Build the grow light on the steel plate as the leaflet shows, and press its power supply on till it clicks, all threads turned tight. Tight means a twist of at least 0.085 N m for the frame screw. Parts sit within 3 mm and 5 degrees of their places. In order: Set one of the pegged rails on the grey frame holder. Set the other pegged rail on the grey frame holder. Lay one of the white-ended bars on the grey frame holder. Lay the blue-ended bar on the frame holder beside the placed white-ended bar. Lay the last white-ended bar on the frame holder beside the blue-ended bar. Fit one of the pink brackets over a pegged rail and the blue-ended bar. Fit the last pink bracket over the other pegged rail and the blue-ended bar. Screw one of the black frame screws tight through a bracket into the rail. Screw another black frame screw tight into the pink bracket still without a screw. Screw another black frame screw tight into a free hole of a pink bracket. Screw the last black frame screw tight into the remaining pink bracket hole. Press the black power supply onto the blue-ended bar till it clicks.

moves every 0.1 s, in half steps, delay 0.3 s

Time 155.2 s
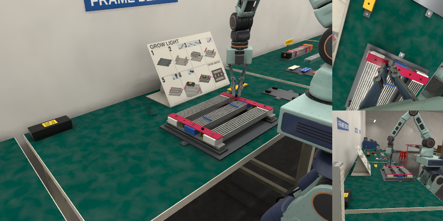C526 R568605511500600501598500483008e582464460

hold
R500504500500550500500
R500504500500600500500e468508487
R500504500499618498500
R498504501499620498500
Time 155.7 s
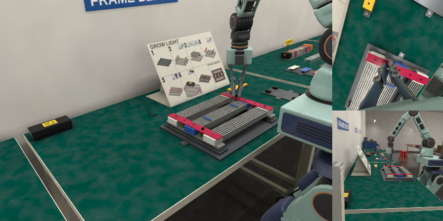C526 R568605511500600500595500469008e582465460

R498506501499622498500
R498506501499620498500e454516481
R496506501499618498500
R496506501499620498500
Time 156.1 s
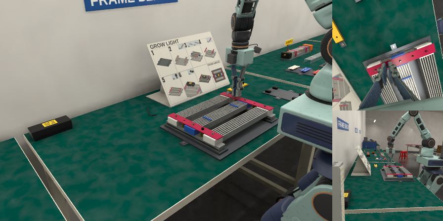C526 R569605511500600500525500403008e574466456

R497506503499622498500e452524482
R497506503499622498500
R497506503499620496500
R497506505499620498500e451532484
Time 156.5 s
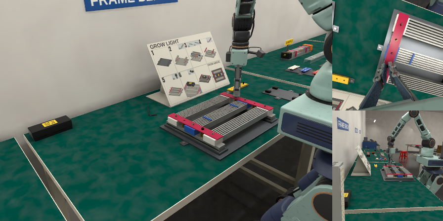C526 R569605511500600500449500414008e565470452

R497506505499620498500
R497506505499620498500
R499508504499620498500e455538483
R499508504501620497500
